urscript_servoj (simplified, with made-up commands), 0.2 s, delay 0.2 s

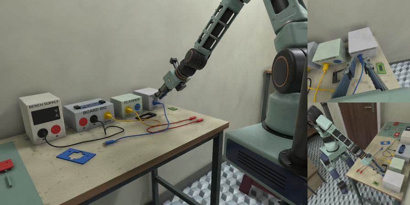R joints 29 34 40 127 14 -23 144, 611 100 80, 73 23 -65, 30 -95 0, 24. Torso joints 261. Camera -280 525 340, 88 -39 -28, -42 -91 -4
servoj([0.5078, 0.5882, 0.6997, 2.2133, 0.2372, -0.4009, 2.5128])
rq_move(211)
set_torso([0.261])

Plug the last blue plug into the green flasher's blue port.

servoj([0.7201, 0.6035, 0.9452, 2.2919, -0.0211, -0.2989, 2.5122])
rq_move(212)
